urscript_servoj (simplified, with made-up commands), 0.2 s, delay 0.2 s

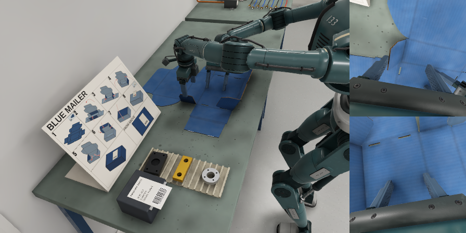R joints 62 24 -75 78 88 -63 -46, 510 -1 18, 0 55 -84, 100 1 0, 69. L joints 96 15 -115 57 112 -71 37, 593 112 84, 1 -8 -100, 0 -100 8, 86. Torso joints 415. Base. Camera 195 972 773, 37 -65 -67, -91 -40 -11
right: servoj([1.0902, 0.4182, -1.3043, 1.3608, 1.5368, -1.0983, -0.7951])
right: rq_move(94)
left: servoj([1.6819, 0.2666, -2.0051, 1.0035, 1.9482, -1.2412, 0.6495])
left: rq_move(56)
set_torso([0.415])
set_base([0.000, 0.000, 0.0000])

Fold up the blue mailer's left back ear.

right: servoj([1.0780, 0.4079, -1.3174, 1.3432, 1.5313, -1.0983, -0.8060])
right: rq_move(93)
left: servoj([1.6617, 0.2176, -1.9901, 0.9600, 2.0067, -1.2088, 0.6376])
left: rq_move(164)
set_base([0.000, 0.000, -0.0002])
